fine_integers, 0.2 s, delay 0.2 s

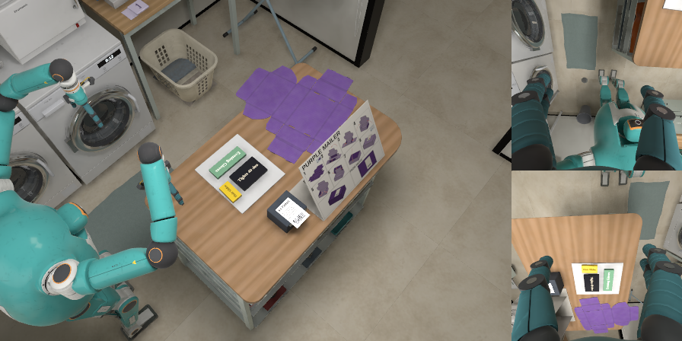R 440 -216 1201, 0 0 -100, 0 100 0, 126, tips 0 -75 146, 12 74 147, -12 74 147. L 442 203 1260, 0 0 -100, 0 -100 0, 126, tips 0 75 145, 12 -74 147, -12 -74 147. Base. Camera 175 -954 2575, 33 35 -87, 68 -73 -4
44025,-21649,120056,-40,31408,27,12610,0,-7490,14558,1151,7364,14674,-1152,7364,14673,44173,20306,126036,31378,-1,-17,12610,0,7514,14544,1152,-7405,14655,-1151,-7405,14655,0,0,0

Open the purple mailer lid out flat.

44025,-21670,120052,-41,31408,30,12610,0,-7487,14560,1152,7360,14675,-1152,7360,14675,44173,20277,126041,31384,-1,-18,12610,0,7515,14544,1152,-7405,14655,-1151,-7405,14655,71,1823,-476
